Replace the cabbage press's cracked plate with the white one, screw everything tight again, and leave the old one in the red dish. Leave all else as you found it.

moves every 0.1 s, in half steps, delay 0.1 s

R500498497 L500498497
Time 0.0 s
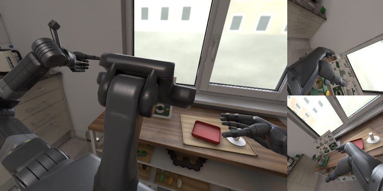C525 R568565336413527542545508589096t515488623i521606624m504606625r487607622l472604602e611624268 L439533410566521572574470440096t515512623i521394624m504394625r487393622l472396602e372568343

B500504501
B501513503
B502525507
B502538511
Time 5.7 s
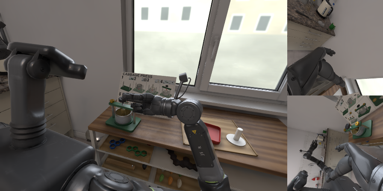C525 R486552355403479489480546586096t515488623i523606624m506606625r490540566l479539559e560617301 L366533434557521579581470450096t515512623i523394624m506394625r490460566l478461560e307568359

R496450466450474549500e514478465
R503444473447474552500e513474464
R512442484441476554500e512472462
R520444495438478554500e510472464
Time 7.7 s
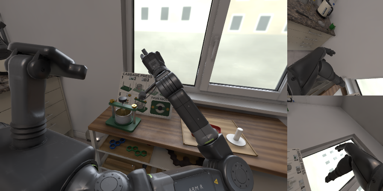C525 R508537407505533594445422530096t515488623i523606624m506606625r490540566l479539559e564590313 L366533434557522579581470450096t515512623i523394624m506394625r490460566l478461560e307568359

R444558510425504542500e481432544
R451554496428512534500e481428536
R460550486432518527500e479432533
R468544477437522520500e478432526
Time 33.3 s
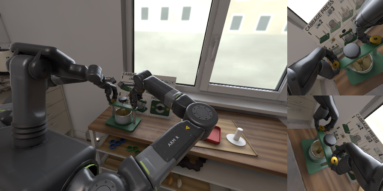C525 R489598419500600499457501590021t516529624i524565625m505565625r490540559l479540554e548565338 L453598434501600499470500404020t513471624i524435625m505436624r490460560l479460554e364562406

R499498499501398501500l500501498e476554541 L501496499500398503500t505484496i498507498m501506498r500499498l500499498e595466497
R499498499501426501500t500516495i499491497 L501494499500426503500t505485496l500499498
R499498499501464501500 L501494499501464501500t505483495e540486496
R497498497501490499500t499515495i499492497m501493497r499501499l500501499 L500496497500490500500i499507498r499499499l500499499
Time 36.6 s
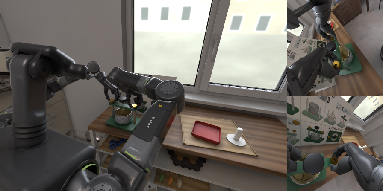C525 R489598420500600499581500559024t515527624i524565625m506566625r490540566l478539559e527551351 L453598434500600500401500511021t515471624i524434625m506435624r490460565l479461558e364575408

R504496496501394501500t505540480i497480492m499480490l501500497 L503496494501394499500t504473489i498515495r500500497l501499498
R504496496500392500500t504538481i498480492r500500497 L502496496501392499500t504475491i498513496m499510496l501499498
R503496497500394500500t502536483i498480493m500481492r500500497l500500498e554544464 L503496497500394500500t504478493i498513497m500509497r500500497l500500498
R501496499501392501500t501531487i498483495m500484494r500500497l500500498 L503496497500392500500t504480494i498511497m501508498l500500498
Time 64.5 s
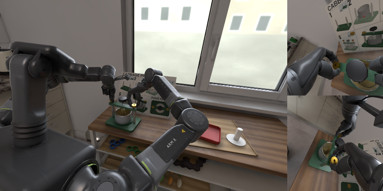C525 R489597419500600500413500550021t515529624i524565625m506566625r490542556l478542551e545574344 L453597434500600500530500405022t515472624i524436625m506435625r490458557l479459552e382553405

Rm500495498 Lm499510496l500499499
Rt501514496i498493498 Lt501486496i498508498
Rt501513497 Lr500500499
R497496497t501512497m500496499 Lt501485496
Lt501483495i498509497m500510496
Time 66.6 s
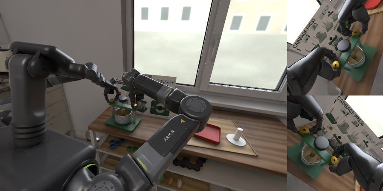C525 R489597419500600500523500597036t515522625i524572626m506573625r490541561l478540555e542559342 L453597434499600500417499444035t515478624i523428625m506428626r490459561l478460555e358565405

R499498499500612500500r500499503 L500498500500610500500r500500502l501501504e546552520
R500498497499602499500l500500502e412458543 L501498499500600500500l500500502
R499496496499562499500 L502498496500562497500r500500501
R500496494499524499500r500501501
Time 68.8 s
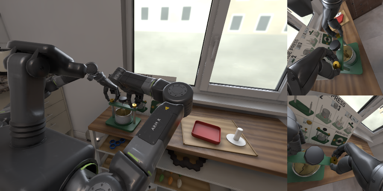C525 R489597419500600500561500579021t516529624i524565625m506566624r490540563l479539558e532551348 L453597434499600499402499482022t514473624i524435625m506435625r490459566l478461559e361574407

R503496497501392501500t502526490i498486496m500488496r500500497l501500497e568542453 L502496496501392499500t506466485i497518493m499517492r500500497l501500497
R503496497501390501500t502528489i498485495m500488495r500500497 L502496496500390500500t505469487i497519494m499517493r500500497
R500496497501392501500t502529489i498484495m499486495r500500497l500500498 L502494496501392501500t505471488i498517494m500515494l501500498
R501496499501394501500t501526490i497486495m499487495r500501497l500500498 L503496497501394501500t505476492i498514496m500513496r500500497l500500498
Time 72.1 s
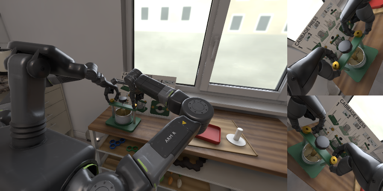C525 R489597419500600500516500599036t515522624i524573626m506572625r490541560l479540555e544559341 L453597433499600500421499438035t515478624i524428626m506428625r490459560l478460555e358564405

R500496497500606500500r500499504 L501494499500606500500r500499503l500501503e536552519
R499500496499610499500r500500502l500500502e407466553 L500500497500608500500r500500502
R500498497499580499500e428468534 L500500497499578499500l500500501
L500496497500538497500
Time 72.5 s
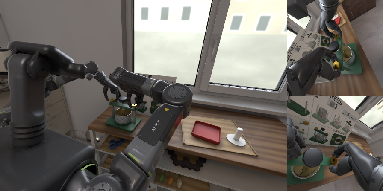C525 R489597419499600500579500561035t515522624i524572626m506572625r490540565l479538558e529552350 L453597434499600500400499507035t515478624i524428626m507428625r490460565l478461559e363574408

Rl500501501 L502496496
L502496496
hold
R499500499
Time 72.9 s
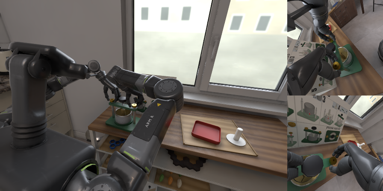C525 R489596419500600500588500548035t515522624i524572626m506572625r490540566l479539559e525549352 L453597433501600500403501524035t515478624i524428626m507428625r490460566l478461559e366575409

hold
R500500497 L500498500
R501502499500502500500
hold
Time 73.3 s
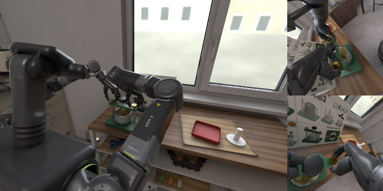C525 R489597419500600500588500548035t515522624i524572626m506572625r490540566l479539559e524549352 L453597434500600500403500524035t515478624i524428626m507428625r490460566l478461559e366575409

hold
hold
R500496497500496500500t500505500i500494500m500496500 L500498497500498500500t500496500i500506500m500505500
R500496497500494500500m500495500 L500498497500496500500t500495500i500507500
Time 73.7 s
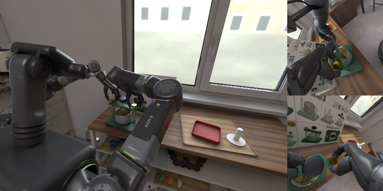C525 R489597419500600500588500547035t515522624i524571626m506572625r490540566l479539559e524550352 L453597434500600500403500524035t515478624i524428626m507428625r490460566l478461559e366575409

R500496497500494500500t500505500i500494500m500495500 L500498497501494501500i500507500m500506500
R500498497500488500500t500502500i500498500m500498500 L500498497501488501500t500496500
R500498497500456500500t501512497i499493498m500495498r500500499l500500499 L500498497500454500500t500494499i499505499m499503499
R500498497500418500500t503527490i498485495m500488495r500500497l500500497e564512460 L500498497500418500500t501484496i499509497m499508497r500500498l500500498
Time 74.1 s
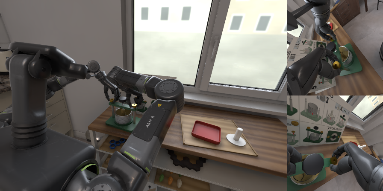C525 R489597420500600500584500555025t515527624i524566626m506567625r490540566l479539559e525550352 L453597434500600500401500516024t515473625i524435626m507433626r490460566l478461559e365575408

R502496496501398501500t504535485i497481493m499484493l501500497 L500496497500398500500t503477492i498512495m499511495r500500497l501500497
R502496496501392501500t504531487m499486494r500500497 L500496497500392500500t503479493i498512496
R500496497501394501500i497481493r500500497l501501498e568546456 L500496497500392500500t503478493i498513496m500513495r500500497l501499498
R500496497500392500500t503527489i498483494m500488495l501501498 L501496499501392499500t503480494m500512496r500500497l501500498
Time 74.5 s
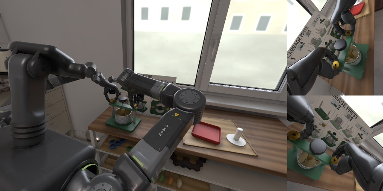C525 R489597419500600500528500596020t515530624i523566626m505564624r490540562l479539556e539554343 L453597434500600500415499448021t515471624i524436625m506434625r490460563l479461557e358569406

R500496497500394500500t502521493i499486496m501491497r500500497l500500498 L500496497501392499500t502481494m500511496l500500498e544454500
R500496497500396503500t501517495i499488497m501493498l500500498 L500496497500396500500t502484495i498510497m500509497r500500497l500500498
R500496497500396503500t501515496i499489497m501494498r499500497l500500498 L500496497500396500500t502487496i498508498m500507497l500500498e581456502
R499496499501396501500t500512496i499491497m500495498l500501498 L500496497500396500500t502490497i498507498m500506498r500499497l500499498
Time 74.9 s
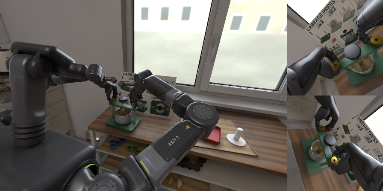C525 R489597419500600499456501590021t515529624i524566626m506565625r491540559l479540553e548564338 L453597434500600500472500404021t515472624i525436625m507435625r491460559l479460554e365560405

R499496499501398499500t500508498i499493498m500497499r500501498e474552543 L500496497500398500500t502492498i498506499m500505498l500499498e591466495
R497496497501430501500t500508498l500501499 L499496496500430500500t502491498
R497496497501466501500t501511497i499492498m500496498r500501499l500501499 L499496496501468501500t502488497i499507498m499506498r499499499l500499499
Rt502516496i499490498m500494498r499501499 L499498496499494501500t502489497
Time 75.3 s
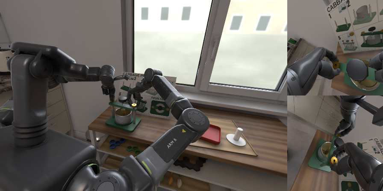C525 R489597419499600500414499551022t514528624i524565626m506565625r490541557l478541552e545573344 L453597434500600501530501405022t515473624i524436626m507434625r491459557l479459552e380554405

Rt502517495i498489497r499501499 Lt502490498i499506498r499499499
Rr500502499 Lt502489498m500506498r500498499
Rt502515496i498491497m500495498 L499496496500500500500t502488497i498508498m500507498e504496499
R499494496t502514496 L500494497e503488494
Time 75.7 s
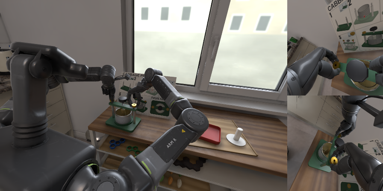C525 R489597419499600500413499550021t514528624i524565626m506565625r490543556l478542551e545574344 L453597434500600500531500405022t515472624i524436626m506434625r490457556l478458551e382554405

R499492496t502513497i499492498 Lt502490498i499507498m500506498e502484493
Rm500496499 L497492497t501492498m500505498
R500490497 Lt501493498i499506498e502490496
Rt502511497 Lt501494499i499505499m500504499r500500501
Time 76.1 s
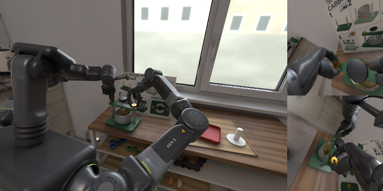C525 R489597419500600500413500550022t514528624i524565626m506565625r490543556l478542551e545574344 L453597434500600500531500405022t515472624i524436626m506434626r490457556l478458551e382551404

R497492497t501509498i499493498m500496499 L499492496t501494499i499504499r500501502l500500501
Rt501507498i499494498m500498498
R497494497499500499500t501505499m500498499 Lt501495499m500504498l501501502
Ri499495499m500499499r500500501l500500501 Lt501496499i499504499m500503498r500501502
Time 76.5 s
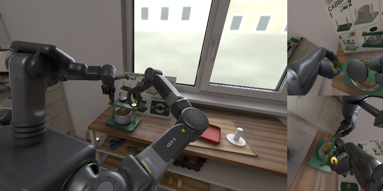C525 R489597419500600500413500550023t514528624i524565626m506565625r490543556l478542551e545573344 L453597434500600500531500405022t515472624i524436626m506434626r490458558l478458552e382550403

Rt502508498i499494498m500497499 Lt500497499r500501502l501501502
R499498496t502513497i499492498m500496499 Li499503499r500501503l500501502
Rl501500500 Lm500503499
Rt502513497i499492498m500495499r500500499 Ll500500501
Ri499491498l500500499
Ri499492498m500495498l500500499 Lr500500501l501500501
R500496497500506500500t501506499i499496499m500498499 L500496497500506500500t500499500i500502500m500501500l500500501
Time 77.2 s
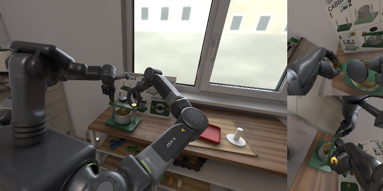C525 R489596419500600500413500550022t514528624i524565626m506565625r490543556l478542551e544573344 L453596434500600500531500405023t515473624i524435626m506434626r490459561l478460555e382550403

R500496497500518500500t500500499i500501500m500501500r500500501l500500501 L500496497500518500500t500501500i500499500m500499500r500500499l500500499
R500496497500544500500t500499500 L497496497500544500500r500500499l500500499
R500498497500576500500t501499500i500502500m500502500 L497498497500576500500t500502500i500498500m500498500
R499498496500598500500t501498500i500502500m500502500 L499500499500596500500t500503500i500498500m500498500e418532505
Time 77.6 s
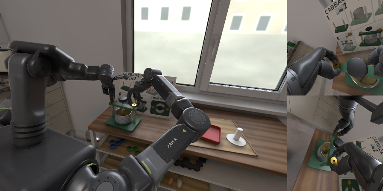C525 R489596419500600500421500562025t513526624i524566626m506566625r490543557l478542552e546572343 L453596434500600500517500401025t515474624i524434626m506432626r490459561l478460555e378551404

R497500497500604500500t500497500i500503500m500503500 L499500499499604499500t500504500i500497500m500496500
R499498499500604500500t500496500i499506499m500505499r500499502l500500501 L499500499499604499500i500494500r500500502l500500502
R500502500500604500500t501497500i499506499r500498506l501498503e470450517 L497502500500604497500i499496499e441546500
R499498501501604499500i500502499m500501500l501499503 L499500501500604497500r500500503
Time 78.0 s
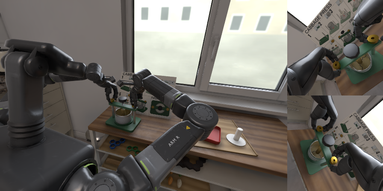C525 R489597419500600499480501598032t514524624i524570626m506571625r490543557l478542552e547564339 L453597433499600499449499414033t515477624i524430626m506429626r490459561l478460555e362558404

R499498499500604500500l501497504 L499498501500604497500l500500502
R497496497500606500500r500500502l501498503 L500496500500604500500r500500502
R500498497500610500500r500500502l500499503e418466553 L501498499500608500500r500500502e535556520
R499498499499610499500r500500502l500500502e406460551 L500500497500610500500l501500501
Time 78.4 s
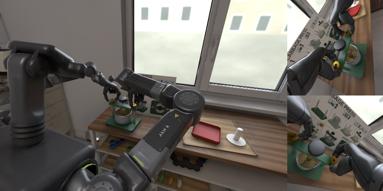C525 R489597419499600500550500586035t515522624i524572625m506572625r490541563l479539557e537555345 L453597434499600500405499469035t515478624i523428625m506428626r490459564l478460558e358567405

R500498497499580499500e426462532 L500500497500580497500r500501501
R499498496499538499500r500499501l500500501 L500498497500538497500
Ll500501501
hold
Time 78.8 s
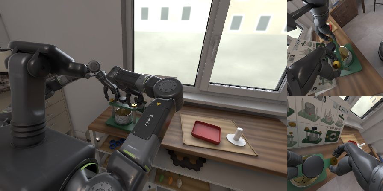C525 R489597420500600501588500548035t515522624i524572625m506572625r490541565l479539559e524548352 L453597434501600500403501524035t515478624i523428625m506428626r490460566l479460559e366573408

hold
R500498500500498500500t500504500i500497500m500496500 L501498499501498501500t500496500i500504500m500505499
R499498499500496500500t500505500i500496500m500495500 L501496499501496501500t500495500m500506499
R500496497500494500500m500495500 L500496497500494500500i500504500
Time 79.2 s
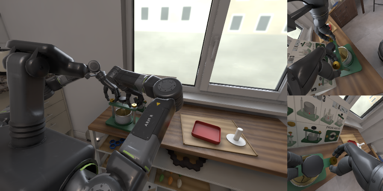C525 R489597419500600500588500548033t515523624i524572625m506571625r490540566l478539559e524549352 L453597434500600500403500523033t515477624i523429625m506429626r490460566l479461560e366573408

R502496496500486500500t500504500i500496500m500496500 L500496497500486500500t500496500i500504500m500503500
R500498497500454500500t500503500 L500498497500454500500t500501500i500501500m500499500
R500498497499418501500t500499500i500496501m500499500 L500498497501418501500t501485496i499506499m500507498r500499498l500499498
R502498496500400503500t501515496i499494499m500492497e578524452 L502496496500400500500t503473490i499511496m500512495r500500497l501500497
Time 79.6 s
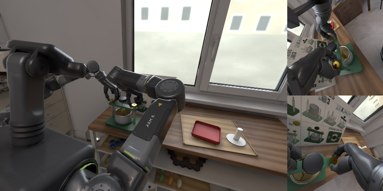C525 R489597420500600500580500560024t515527624i524567625m506567626r490540566l478539559e527549350 L453597434500600500400500509025t515474625i523433625m506434625r490460566l479461560e363573407

R502496496501396501500t503533486i498486495m499483492r500500497l501501498 L502496496500396500500t504466485i498516494m499517492l501499497
R502496496501394501500t504539482i497482493m499481491 L503496497501394499500t505465484i498516494m499517492r500500497l501499497
R501498499501394501500t503532486i498485494m499484493r500500497l501501497 L503496497501394499500t505463483i497518494m499520491r500500497
R500496500501394501500t502528489r500500497 L501496499500394500500t505465484i498517494m500519492l500500498
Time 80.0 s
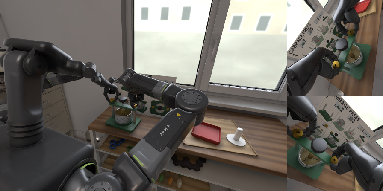C525 R489597419500600499520501598020t516530624i524566625m506565625r490540563l479539558e542555341 L453597434499600500419500441020t515470623i524435624m506435624r491460563l479460556e358565405

R500496500501394501500t501525491i498487496m500487495l500500498e526548490 L501496499500394500500t504469487i498515495m500517493r500500497l500500498e565456506
R499496499501398501500t501522493i498490497m501489496r500500497l500500498 L501496499500396500500t503473490i498512496m499514495l500500498
R499496499501398501500t500519494i499491498m501491497r500500497l500500498e495560527 L501496499500396500500t503478493i498509498m499511496r499499497l500499498
R499496499500398500500t499515495i500493498m501492497l500501498 L500496500500398500500t502483495i499507498m499509497l500499498e595466497
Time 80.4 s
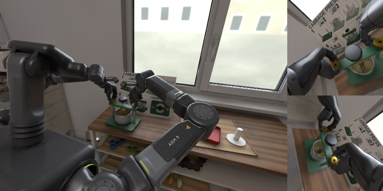C525 R489597419500600499450501586021t516530624i523566625m505564625r491540560l479540555e548565338 L453597434500600500480500402020t515471624i524435625m506435625r491460559l479460554e368557405

R497500497501426499500t499513496m500493497r499501498l500501498 L499496499501426501500t502485496i499505499m500507498e570472493
R497498497503464500500t500512497i499494499m500493498l500501498e483520523 L497496497500464503500t502488497i499504499m500506498r500499499l500499499
R497498497500490500500t501513497r500501499 Li499503499l500499499
Rt501512497i499496499m500494498r500501499l500501499 Li500504499r500499499
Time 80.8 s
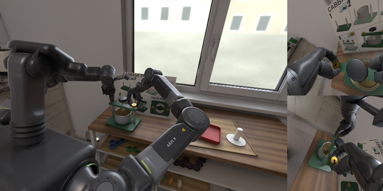C525 R489597419500600500414500551022t514528624i524565625m506565625r490541558l479541552e545573344 L453597434500600501530501405022t515472624i523435625m506435625r490459557l478459552e381552404

Rt501511497l500501499 Lt501485496i499506498m500507497r500499499
Rt501510498i499497499m500495498r500501499 Lt502482495i499507498m500509497r500498499
Rr500501499
R499496496i499496499r500502499 Lm500509496
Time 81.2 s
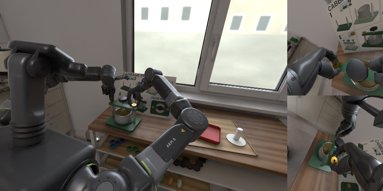C525 R489597419500600500413500550022t515528624i524566625m506565626r490542556l478542551e544573345 L453597434500600500531500405021t515472624i523435625m506435625r490458556l478458551e382552404

Rt501511497 Lt501483495
hold
R497496497t501512497m500494498
Rt501513496i499495498m500493497 L497496497
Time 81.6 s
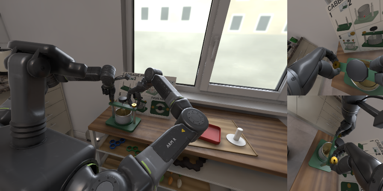C525 R489597419500600500413500550022t515528624i523566625m506565625r490543556l478542551e545573344 L453597434500600500531500405021t516471624i523435625m506435625r490457556l478458551e382552404

Rt502516495i499493498m500491497 Lt501482494i499508498
Rt502517495
R497494497t502520493i499491497m499490496 L499494499
R497492497t502521493m499489496 Lt501482494m499510496
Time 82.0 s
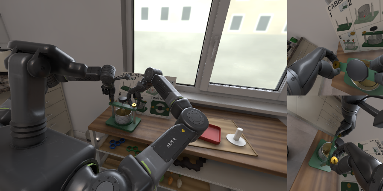C525 R489597419500600500413500550022t515529624i523566625m506565625r490543556l478542551e545573344 L453597434500600500531500405021t516471624i524435625m506435625r490457556l478458551e382552404

R497492497 L499492499
R499492499t502518495i499491498m500490497
Rt503521493i499490497m500489496
hold
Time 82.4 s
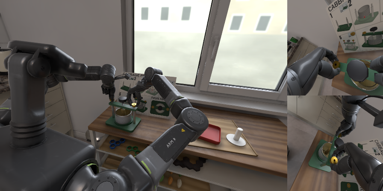C525 R489596419500600500413500550021t514529624i524566625m506565625r490543556l478542551e544573345 L453596434500600500531500405021t516471624i524435625m506435625r490457556l478458551e382552404

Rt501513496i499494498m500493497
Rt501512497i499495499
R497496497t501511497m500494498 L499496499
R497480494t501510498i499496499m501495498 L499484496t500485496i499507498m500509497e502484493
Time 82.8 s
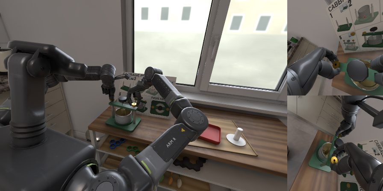C525 R489596419500600500413500550022t515529624i524566625m506565625r490543556l478542551e544573345 L453596434500600500531500405021t516471624i524435625m506435625r490457556l478458551e382552404

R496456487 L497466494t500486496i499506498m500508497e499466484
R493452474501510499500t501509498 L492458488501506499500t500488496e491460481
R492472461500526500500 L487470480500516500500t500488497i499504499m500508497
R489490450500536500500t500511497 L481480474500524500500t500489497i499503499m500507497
